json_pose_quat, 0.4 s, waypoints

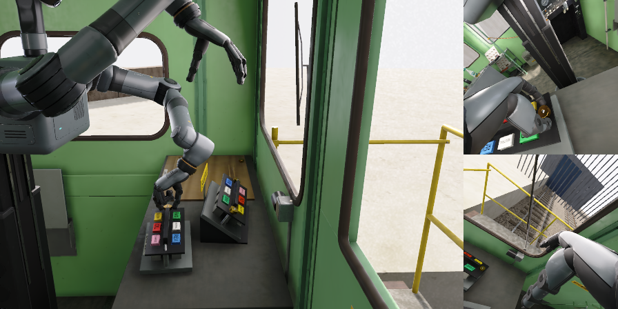R 562 -152 519, 0 0 -100, 100 0 0, 96, tips 17 -13 122, 29 106 123, 6 107 125, -18 107 121. L 387 47 81, -1 0 -100, 92 39 -1, 15, tips 19 -24 123, 25 -67 125, 6 -45 64, -14 -43 57. Base. Camera 655 -1095 639, -5 95 -31, 100 6 1
{"right": {"position": [0.562, -0.152, 0.519], "rotation": [0.000, -0.707, -0.707, 0.000], "gripper": 0.096, "thumb": [0.017, -0.013, 0.122], "index": [0.029, 0.106, 0.123], "middle": [0.006, 0.107, 0.125], "ring": [-0.018, 0.107, 0.121]}, "left": {"position": [0.387, 0.047, 0.081], "rotation": [0.004, -0.552, -0.834, 0.000], "gripper": 0.015, "thumb": [0.019, -0.024, 0.123], "index": [0.025, -0.067, 0.125], "middle": [0.006, -0.045, 0.064], "ring": [-0.014, -0.043, 0.057]}, "base": [0.000, 0.000, 0.000]}

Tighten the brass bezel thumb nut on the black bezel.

{"right": {"position": [0.561, -0.152, 0.519]}, "left": {"position": [0.387, 0.047, 0.083], "gripper": 0.024, "thumb": [0.017, -0.019, 0.123], "index": [0.026, -0.074, 0.125], "middle": [0.006, -0.045, 0.073], "ring": [-0.013, -0.041, 0.066]}}
